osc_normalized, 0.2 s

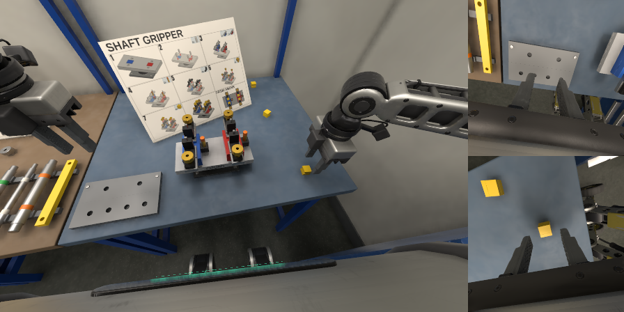R 337 -253 60, 0 0 -100, -100 4 0, 46. L 344 284 187, 0 0 -100, 2 -100 0, 36. Base. Head -6 54. Camera 112 -7 434, 58 -6 -81, -10 -100 0

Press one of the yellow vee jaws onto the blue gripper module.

[0.000, -0.007, -0.009, 0.003, 0.004, 0.010, 0.17, 0.000, 0.000, 0.000, 0.000, 0.000, 0.000, 0.35, 0.000, 0.000, 0.000, 0.000, 0.000]
